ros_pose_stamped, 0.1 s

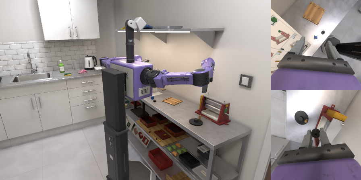R 475 -375 234, 0 1 -100, 94 34 0, 28. L 423 231 234, 21 -54 -82, -93 -36 0, 72. Base. Camera -701 -1053 691, 57 75 -33, 80 -61 -2
right_pose: {position: {x: 0.4751, y: -0.3746, z: 0.2338}, orientation: {x: -0.573, y: -0.820, z: -0.004, w: 0.003}}
right_gripper: {position: 0.0283}
left_pose: {position: {x: 0.4235, y: 0.2309, z: 0.2336}, orientation: {x: 0.786, y: -0.539, z: 0.249, w: 0.170}}
left_gripper: {position: 0.0723}
base: {forward: 0.0000, left: 0.0000, turn_left: 0.000}

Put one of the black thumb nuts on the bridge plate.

right_pose: {position: {x: 0.4970, y: -0.4557, z: 0.2227}, orientation: {x: -0.574, y: -0.819, z: 0.000, w: 0.000}}
right_gripper: {position: 0.0184}
left_pose: {position: {x: 0.4235, y: 0.2309, z: 0.2335}, orientation: {x: 0.786, y: -0.539, z: 0.249, w: 0.170}}
